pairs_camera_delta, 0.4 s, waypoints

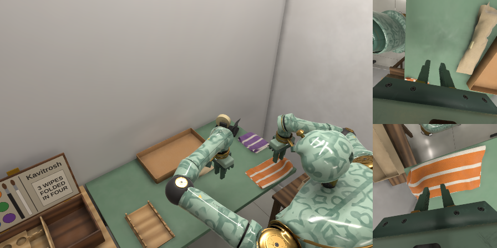R 429 162 1389, 1 79 61, -86 32 -40, 28. L 141 210 1256, 5 77 64, -58 -50 64, 24. Base. Camera 1087, -4 -77 -64

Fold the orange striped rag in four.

R: position x=-3 y=+4 z=-3 rotation rx=+1.6 ry=-1.3 rz=-2.5 grip=-3 | L: position x=-6 y=+2 z=-5 rotation rx=-0.3 ry=+0.0 rz=+0.0 | base forward=+0 left=+0 turn_left=+0.0
